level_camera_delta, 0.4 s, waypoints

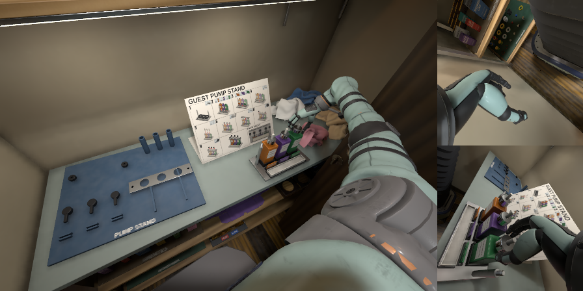R 350 496 559, 0 100 0, -100 0 5, 44, tips 13 11 105, 20 67 105, 5 67 106. L -289 870 -236, 5 85 -53, 41 -50 -76, 39, tips 13 -4 104, 12 -75 105, 6 -36 62. Base. Head -31 46. Camera 1482, 1 74 67, 100 -2 0

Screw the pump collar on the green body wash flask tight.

R501500500500502500483t500509500i500492500m500490500 L500500500500500500501i500500500m500500500 B500500500
